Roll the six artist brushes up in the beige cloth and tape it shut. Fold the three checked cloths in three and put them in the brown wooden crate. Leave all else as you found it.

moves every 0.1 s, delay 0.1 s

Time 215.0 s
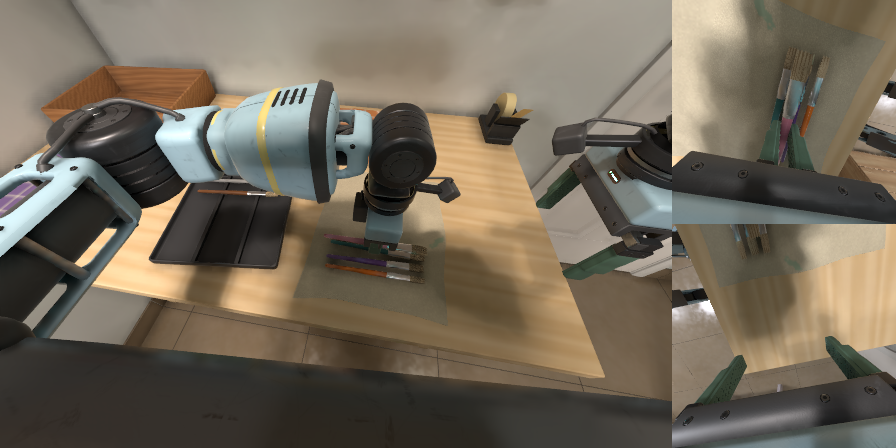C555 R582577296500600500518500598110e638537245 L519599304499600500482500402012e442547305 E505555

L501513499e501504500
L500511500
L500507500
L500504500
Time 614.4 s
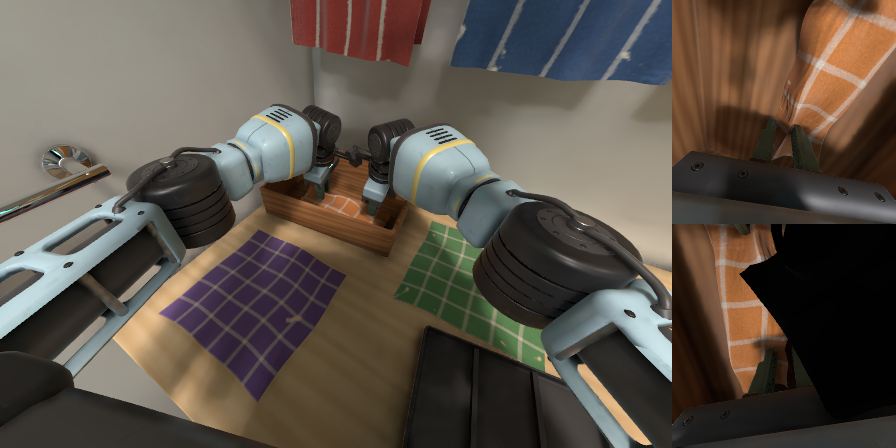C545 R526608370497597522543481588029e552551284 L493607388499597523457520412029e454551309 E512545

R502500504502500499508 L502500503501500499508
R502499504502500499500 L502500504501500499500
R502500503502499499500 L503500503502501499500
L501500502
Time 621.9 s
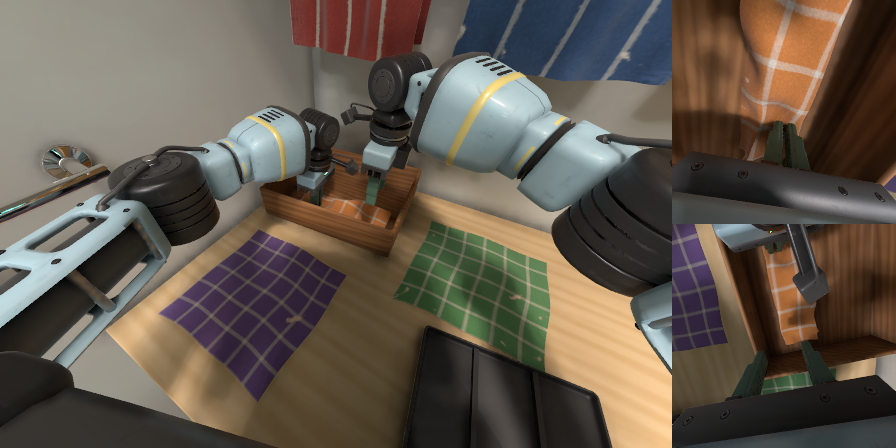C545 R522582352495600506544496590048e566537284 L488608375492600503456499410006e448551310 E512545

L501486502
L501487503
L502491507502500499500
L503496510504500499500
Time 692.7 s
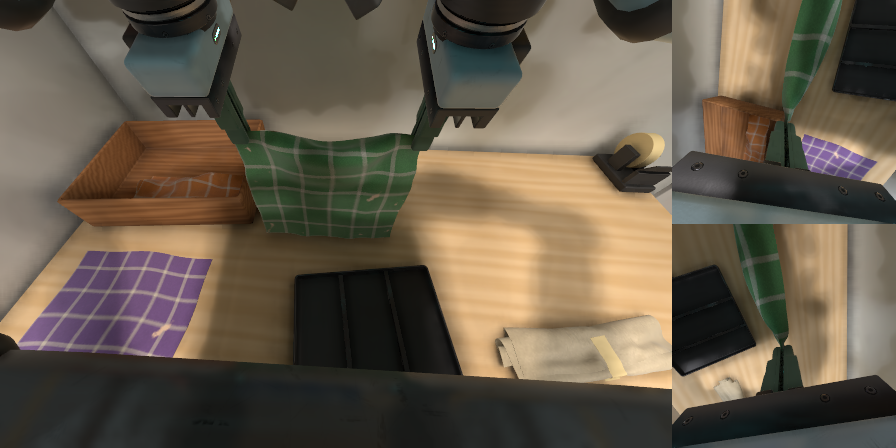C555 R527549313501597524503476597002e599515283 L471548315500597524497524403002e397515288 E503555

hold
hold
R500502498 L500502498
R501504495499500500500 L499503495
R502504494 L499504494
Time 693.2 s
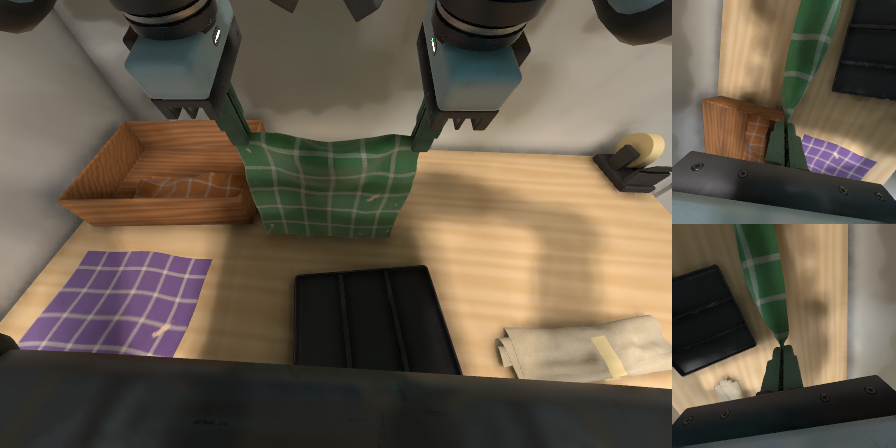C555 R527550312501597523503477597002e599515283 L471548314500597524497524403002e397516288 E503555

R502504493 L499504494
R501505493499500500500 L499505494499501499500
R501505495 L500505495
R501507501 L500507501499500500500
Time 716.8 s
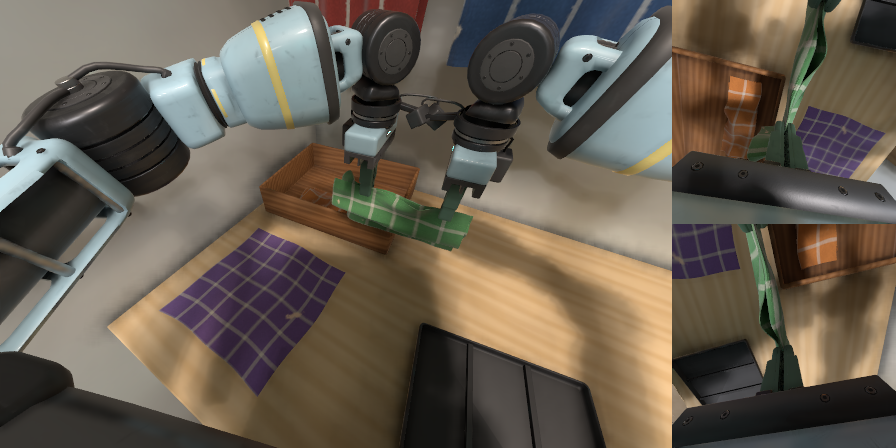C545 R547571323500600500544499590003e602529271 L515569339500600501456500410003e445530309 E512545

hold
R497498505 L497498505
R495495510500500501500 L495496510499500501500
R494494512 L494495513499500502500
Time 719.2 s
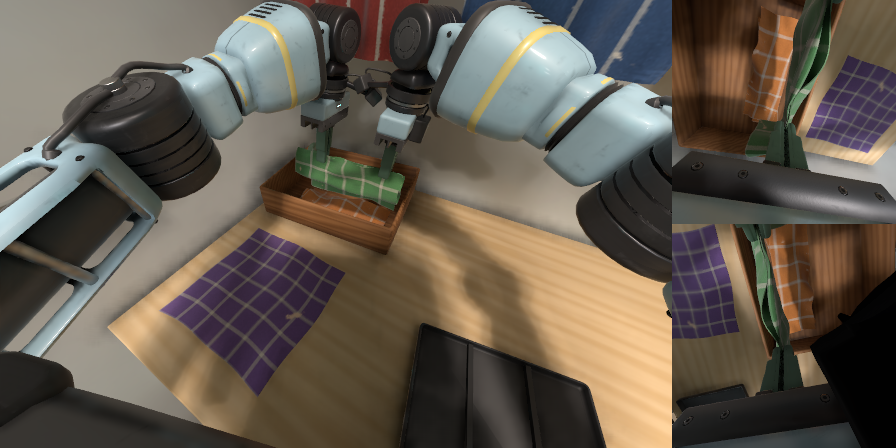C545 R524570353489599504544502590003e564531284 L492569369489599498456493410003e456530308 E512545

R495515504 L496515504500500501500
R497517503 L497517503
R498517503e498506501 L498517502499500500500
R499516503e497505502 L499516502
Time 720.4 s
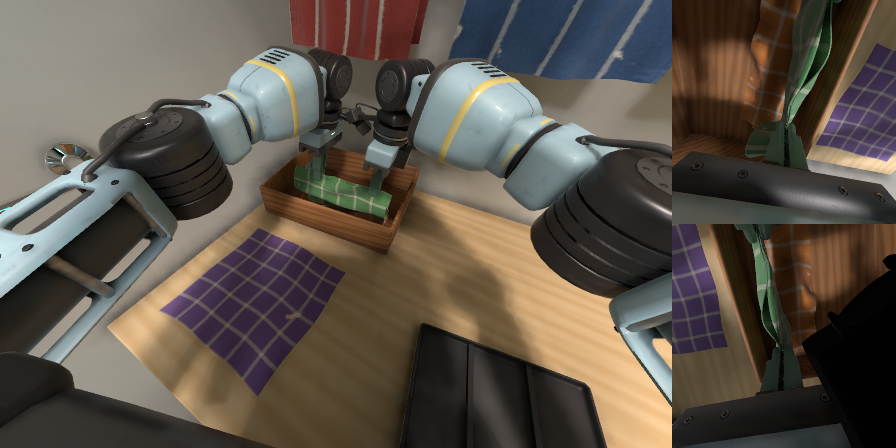C545 R522584356489599504544501590003e561537285 L491583372487599498456493411003e456537308 E512545

hold
hold
hold
hold
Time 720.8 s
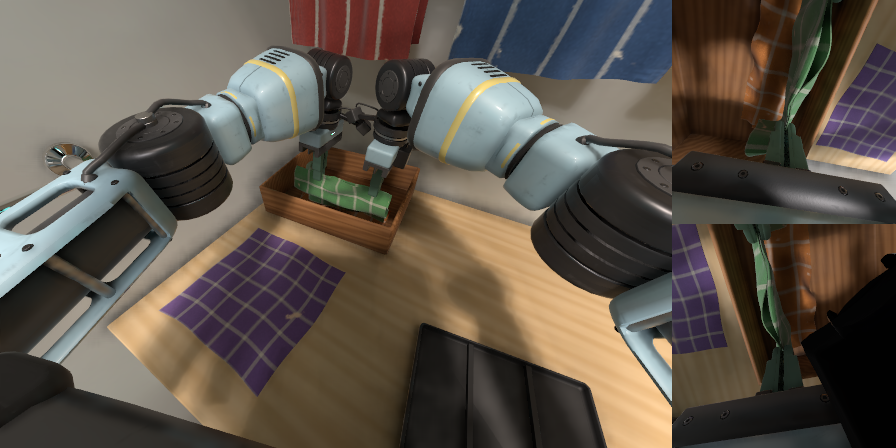C545 R522584356489599504544501590003e561537285 L491583372487599498456493411003e456537308 E512545

hold
hold
hold
hold
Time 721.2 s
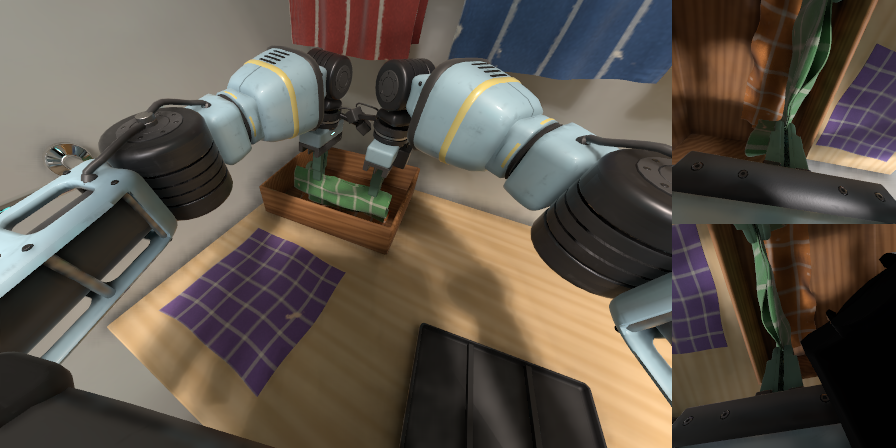C545 R522584356489599504544501590003e561537285 L491583372487599498456493411003e456537308 E512545

R502504502 L502504503501500499500
R504507505 L503508506503500498500
R504509507501500500500 L504510507503500498500
R504510508 L503510507503500498500
R504510507501500499500 L504510507503500499500
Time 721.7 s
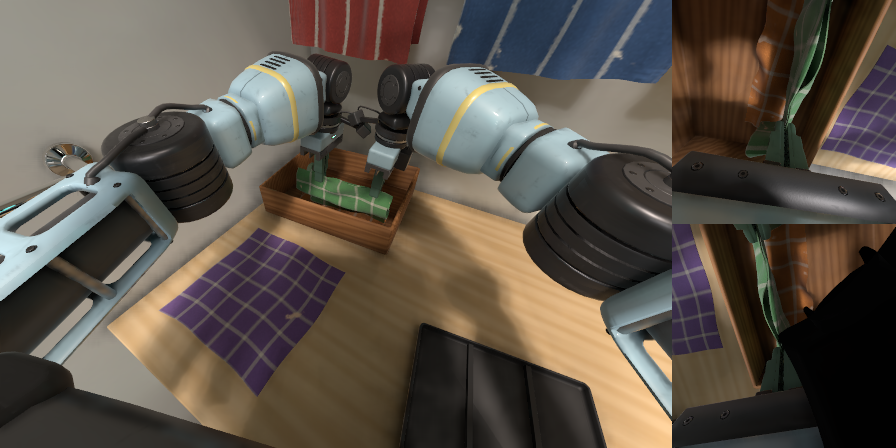C545 R524587359488599505544501590003e558539285 L492586375490599502455497411003e457539308 E512545

R504510508502500498500 L503510508504500499500
R504510509503500499500 L504511508504500499500
R503510508503500499500 L504511508503499498500
R503509507 L504509507503500498500
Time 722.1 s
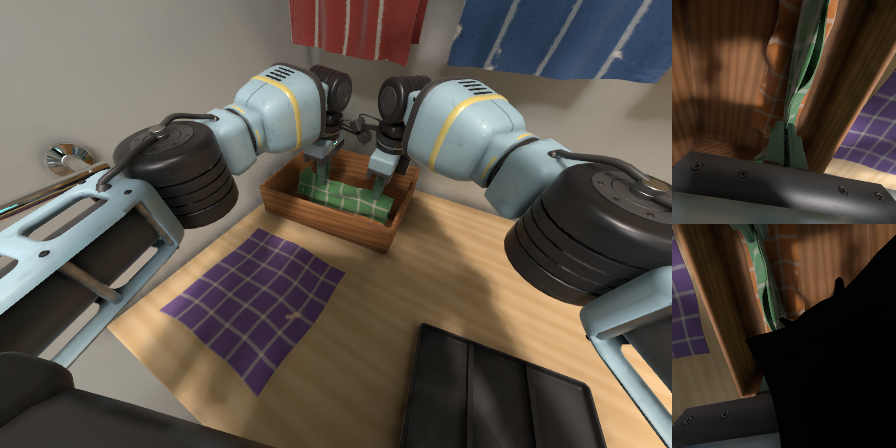C545 R526592362490599508545497589003e555541285 L494591378492599507456503410003e459542308 E512545

R503508506502500499500 L503507506503500499500
R502508505503500499500 L502508506503500499500
R502508505503500498500 L503508506503500499500
R503507506502500499500 L503508506502500499500
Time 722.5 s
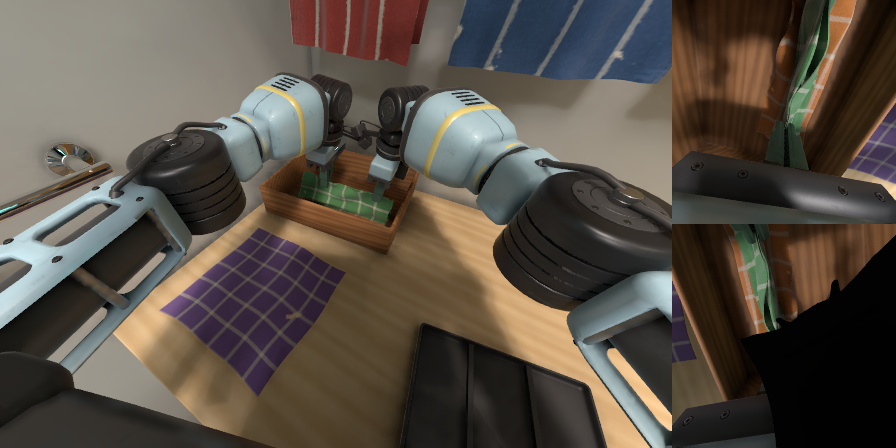C545 R527595365492599511545493589003e554543285 L495594381494599511456507411003e460544308 E512545

R502507505502499499500 L502507506502500499500
R501505503 L502504503
hold
hold
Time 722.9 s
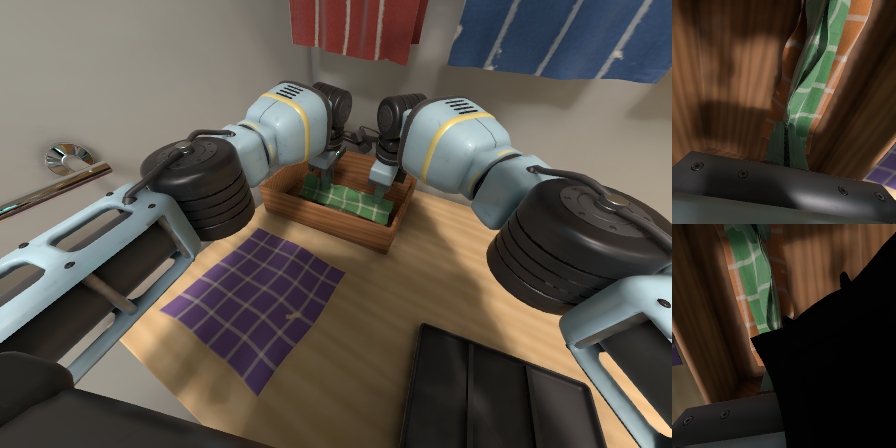C545 R527598366493599514544491589003e552544285 L496597382495599513456510411003e462545307 E512545

hold
R502503504502500499500 L502504504502499499500
R504506508505500498500 L503507507504499498500
R504508509505500497500 L504509508505500497500
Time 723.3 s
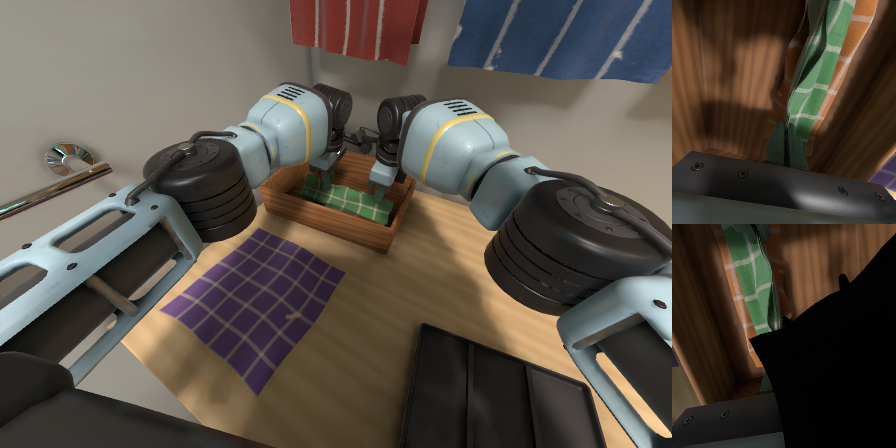C545 R528599368494598517544487589003e553545285 L497598384496599516456513411003e462546307 E512545

R504508509505501497500 L503508508505500497500
R502508507505500498500 L503507507504500498500
R504507506504500498500 L503506506504500499500
R503506505503500499500 L504507505504500499500e497500501
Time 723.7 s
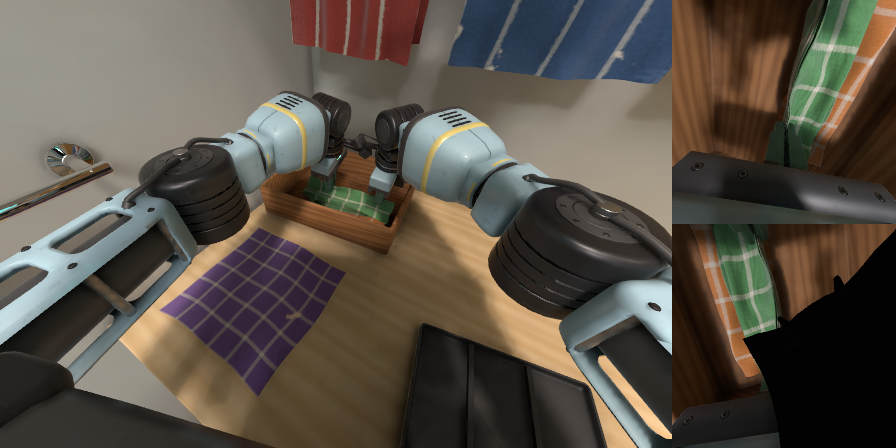C545 R530602371498597523543480588003e554547285 L498601387499598522457520412003e459548308 E512545

R501506505503500499500 L502506505503500498500e498500501
L500503504
R501502501
L501500500501500500500
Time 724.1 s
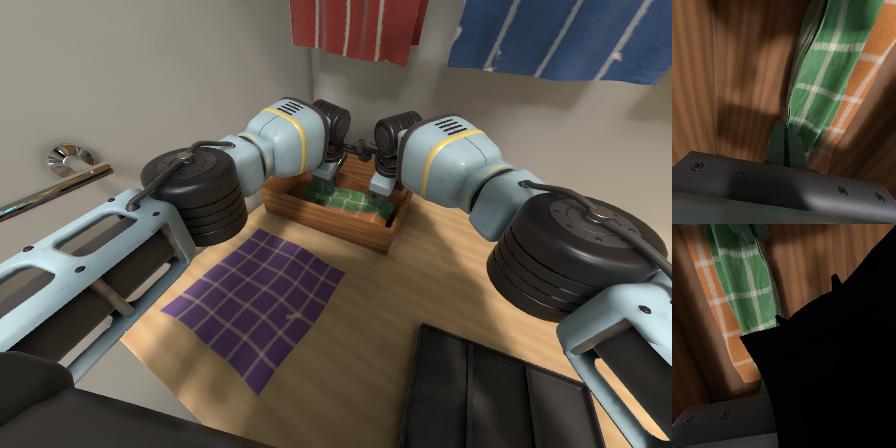C545 R530604372499597526543477587003e554548285 L498604388501597524457522413003e459548308 E512545

hold
hold
hold
hold
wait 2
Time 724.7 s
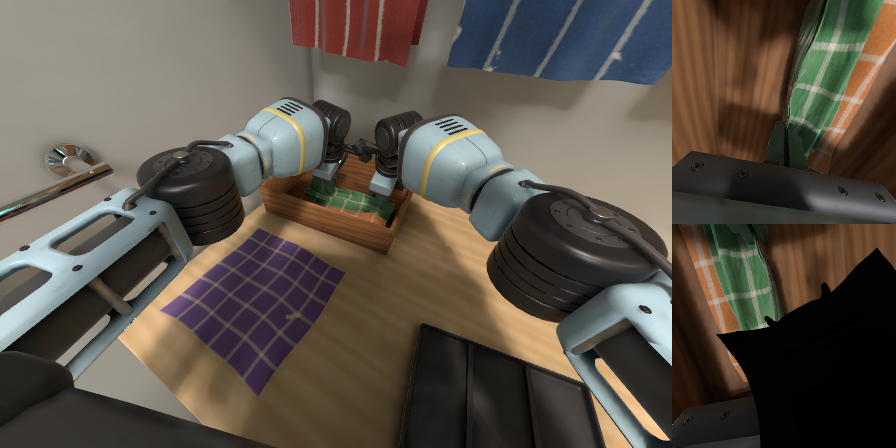C545 R530604372499597526543477587003e554548285 L499603388501597525457523413003e458548308 E512545

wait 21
R500500501 L500500501
R501499503501500499500 L501499503501500499500
R501498504503500498500 L502498505503500499500
R501498505504500498500 L502497506504499499500
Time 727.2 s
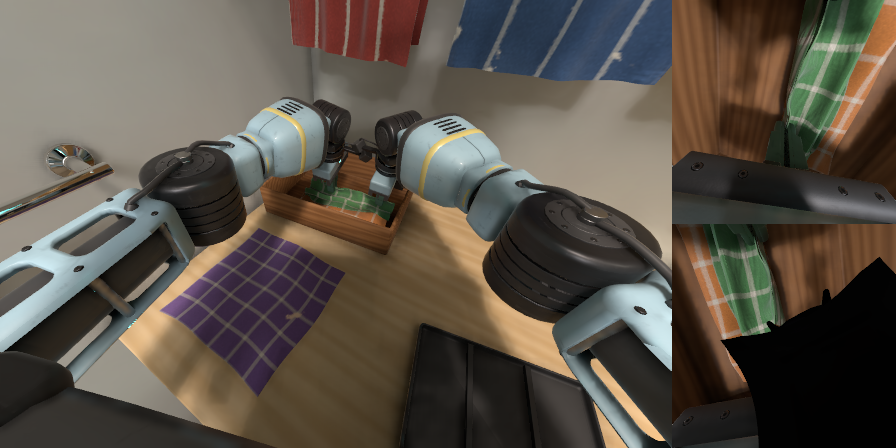C545 R531604373500596527543475587003e554548285 L499603389502596527457525413003e458548308 E512545

R503498505504500498500 L502497506503499499500
R503498505503500498500 L503498506503500498500
R503498505503500498500 L503498505504501498500
R501499505503500498500 L502499506504500498500
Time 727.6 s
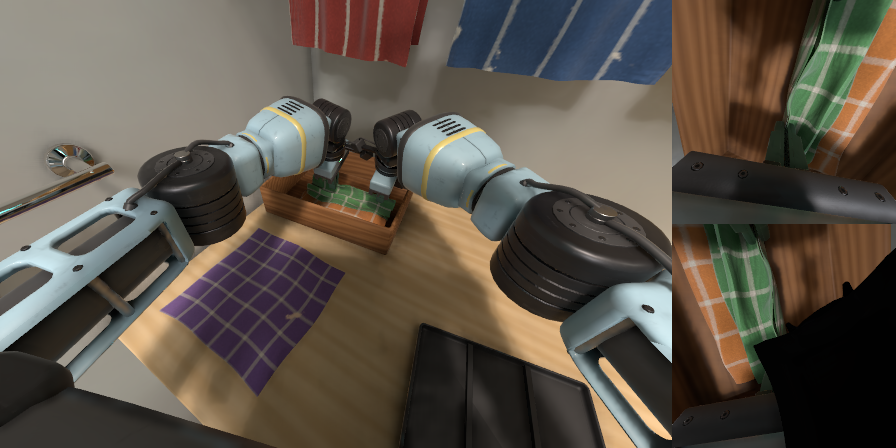C545 R531603375503595532542470586003e555548285 L500602391504595532458530414003e457548309 E512545

R502501505503500498500 L502501506503500499500
R502502505503500499500 L503502506503500499500
R503502505503500499500 L503502505503500499500
R503502504503500499500 L503502505503500498500
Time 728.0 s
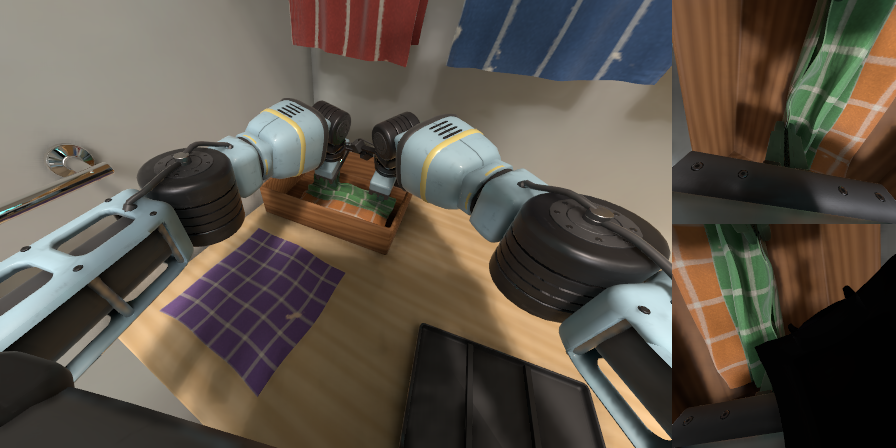C545 R532604377505593536542465584003e555548285 L501602394505593536459535416003e458549308 E512545

R502502504503500499500 L503502505
L501502503501500499500
L501501501501500500500
L499500501
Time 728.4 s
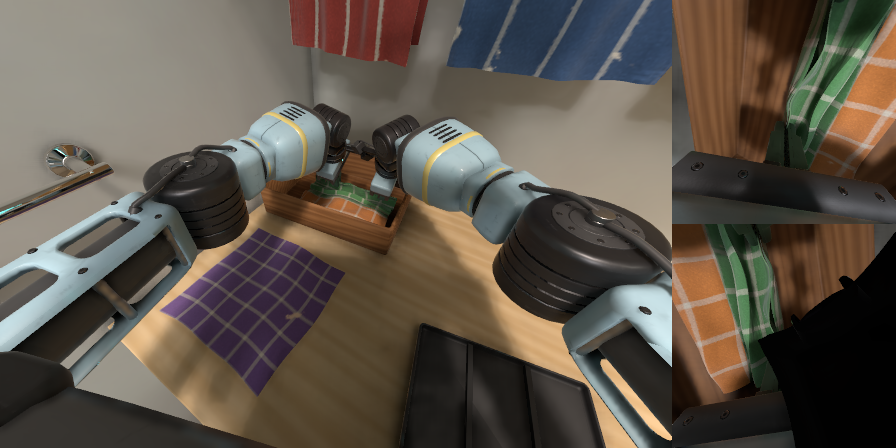C545 R533604378505592539541463583003e556549285 L502603395507592538459537417003e459549308 E512545

hold
hold
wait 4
R500501501
R501502502501500499500 L501502502501500499500
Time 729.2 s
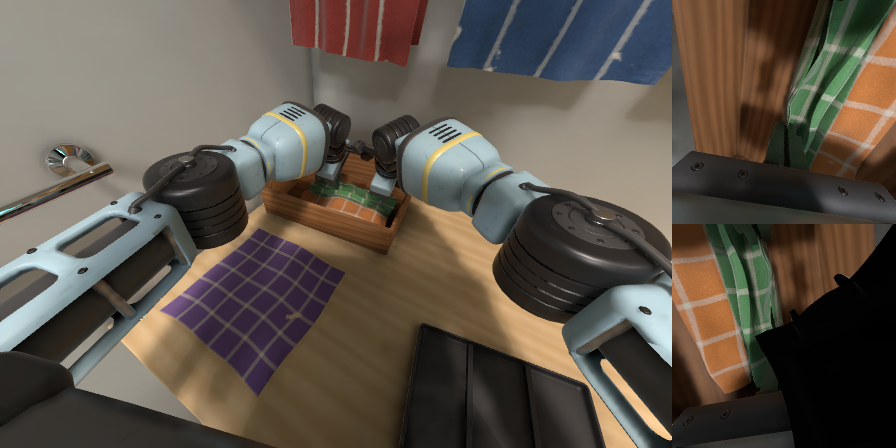C545 R533604379505592539541463583003e555549285 L502603395507592538459537417003e459549308 E512545

R502503503502500498500 L502503504502500499500
R503504504503500498500 L502504504503500499500
R502504505503500499500 L503504504504500499500
R502504504503500499500 L502504505503500498500
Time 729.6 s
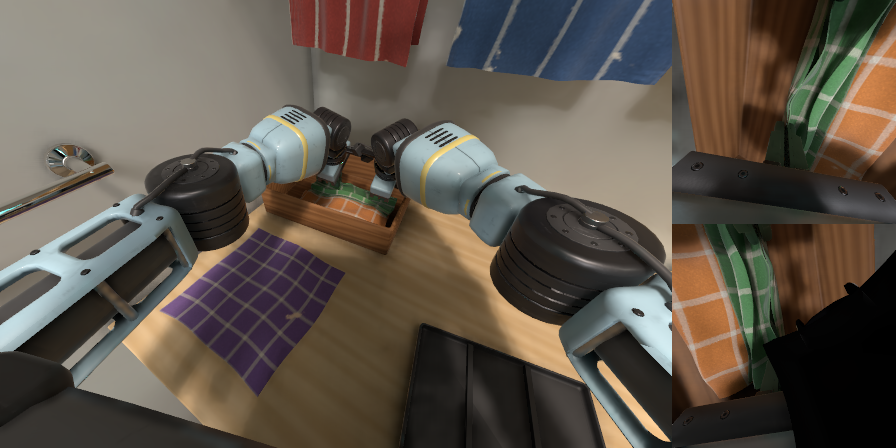C545 R534606380508591542540459582003e555550285 L503605397508591542460541418003e458551308 E512545

R502504504503500499500 L502504504503500498500
R503504504503500499500 L503504504503500499500
R502504504503499499500 L502504504502500499500
L501502502501500499500
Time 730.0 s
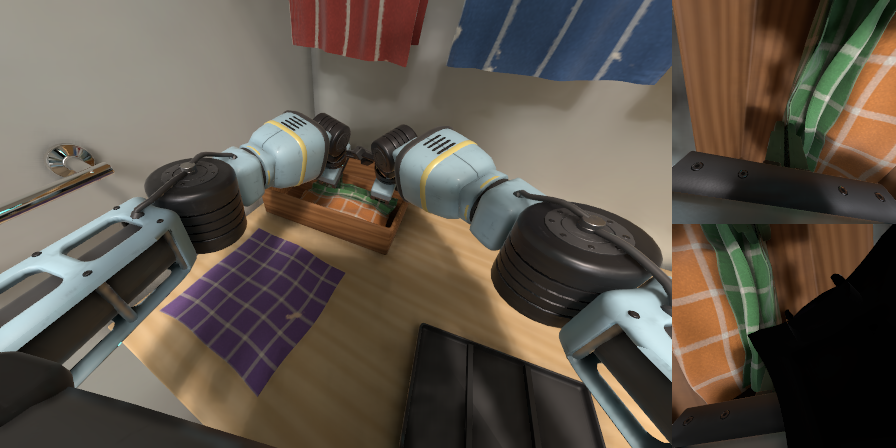C545 R535607382509589546539455580003e557551285 L504606399510589545461545420003e459552308 E512545

R500501501
hold
hold
hold
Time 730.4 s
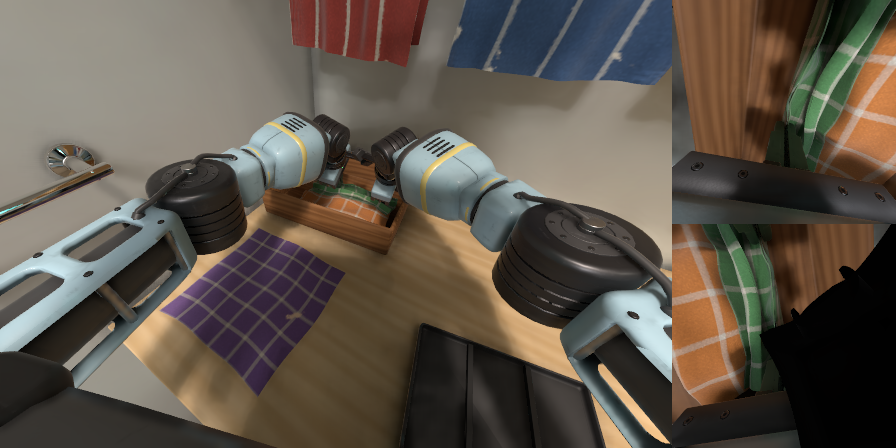C545 R535608382509588546539454580003e557551285 L504606399511589545461545420003e458552308 E512545

R501499502501501499510 L501499502501500500510
R502498504501501499515 L502498504502500499515
R502497505502500499500 L503498505502500499500
R503498504502500499509 L502498505502500499508
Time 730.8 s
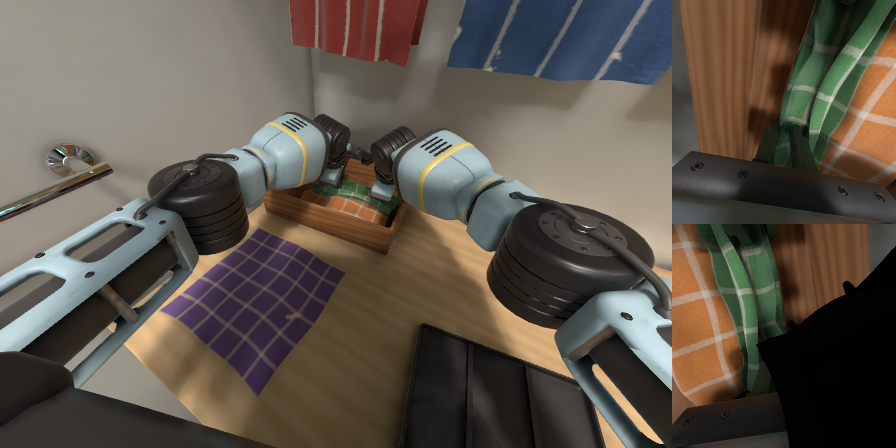C545 R536607383510588547539453579018e555551285 L504606400511588547461547421018e460552307 E512545

R503498504502500499500 L503498504502500499500
R502497505502500499508 L502498504503500499509
R502497505502500499500 L502498504
R502497504502500499500 L501498504502500499500
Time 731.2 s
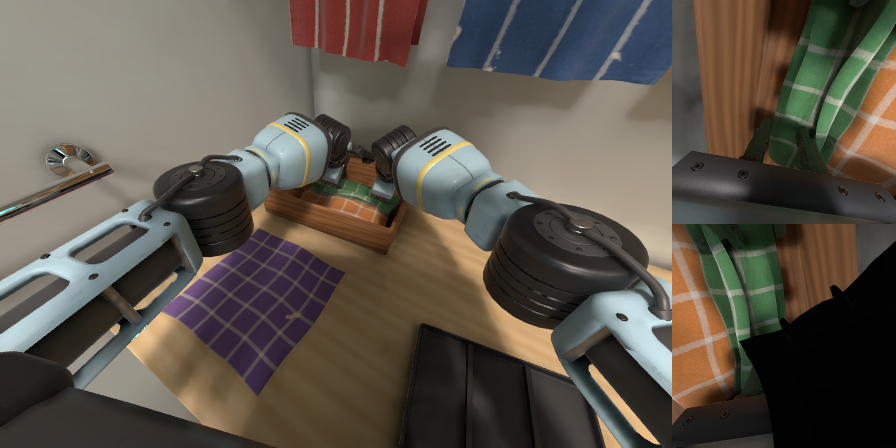C545 R537606385511586550538450578034e553551285 L505605402513586550462550422035e462552307 E512545

R500494500500500500500 L502494501500500500500
R499491497 L498490498498500501500
R498488496498500501500 L499488496497500501500
R498489496497500501500 L498489496497500501500
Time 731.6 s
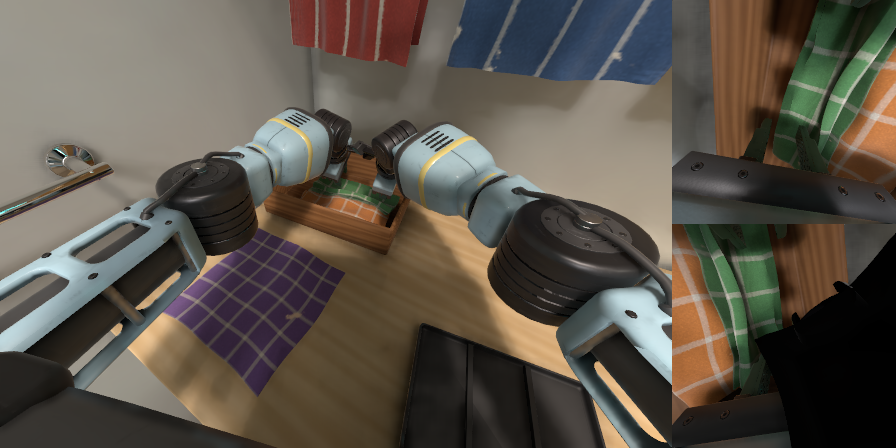C545 R536602385511586549538451578034e555549285 L505601402512587548462549422035e462550307 E512545

R497489496496500502500 L499489496497500501500
R498490496 L498489496498500502500
R499493497 L499494497
R500498499499500500500 L499498499
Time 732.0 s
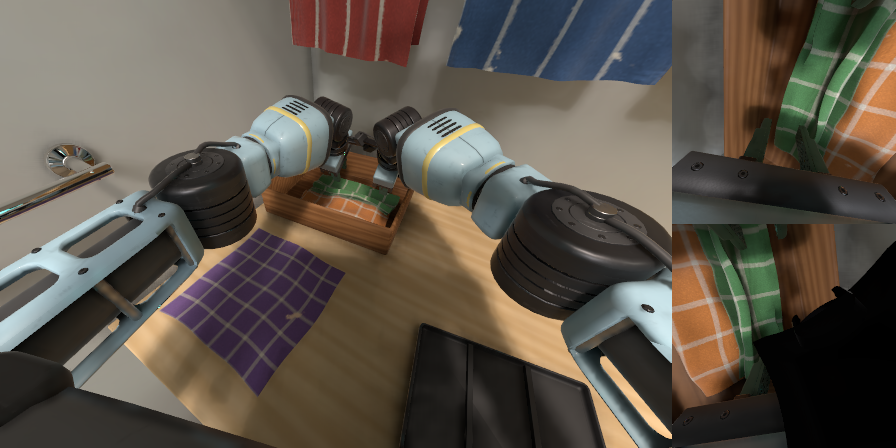C545 R535598383510588546539454580034e555547285 L505597400510588546460546420035e462548307 E512545

hold
hold
R499498496498500501500 L498498496497500501500
R497495491496500502500 L497495491495500502500
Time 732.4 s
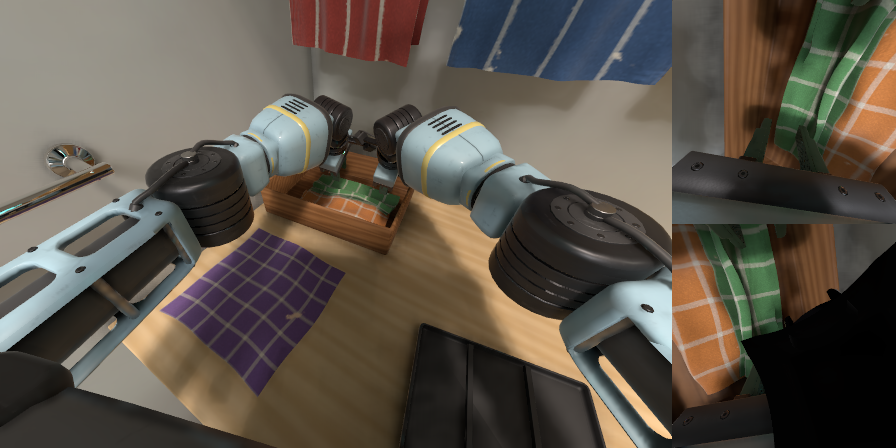C545 R535598382509589544540456581034e554546285 L504597399510589544460544419035e462547307 E512545

R496492487494500503500e510490500 L497492488494500502500
R496492485493500504500 L495491486493500503500
R495491484492500505500 L494490484491500504500
R495490482491500505500 L494490482491501504500
